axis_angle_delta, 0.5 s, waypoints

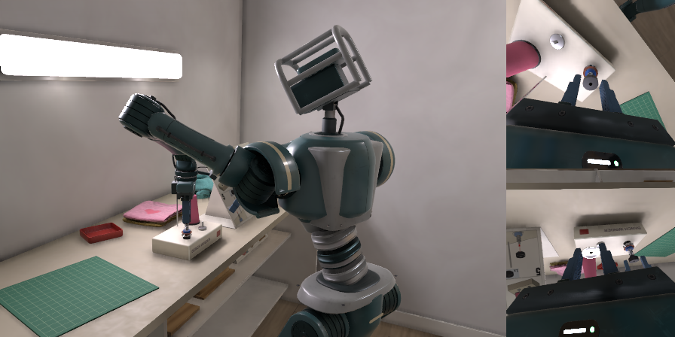R 366 44 134, 41 33 -85, -62 78 0, 31. L 400 209 124, 0 0 -100, -79 61 0, 36. Base. Camera -648 864 553, 73 -65 -21, -66 -75 3

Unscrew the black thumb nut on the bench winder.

right position: 0.0 0.1 0.1; rotation: -0.82 0.56 -0.12 0.8; gripper: 2.8
left position: 0.0 -0.1 -0.1; rotation: 0.00 0.00 -1.00 60.0
base: 0.0 0.0 0.0
